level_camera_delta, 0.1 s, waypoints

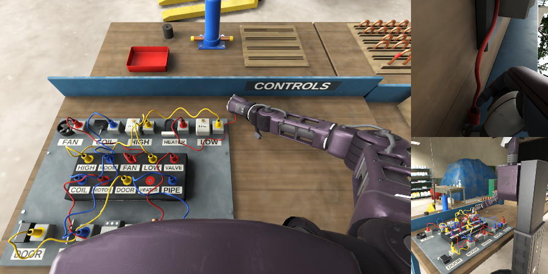R 123 600 465, 16 60 78, -98 1 20, 16, tips 12 19 104, 13 59 105, 6 37 62, -8 34 55, -18 33 50. Base. Head 0 62. Camera 611, 0 88 47, 100 0 0

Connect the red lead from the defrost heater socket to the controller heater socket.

R500500500500501501496t500505500i500495500m500499500r500500500l500500499 B500499500 E501500
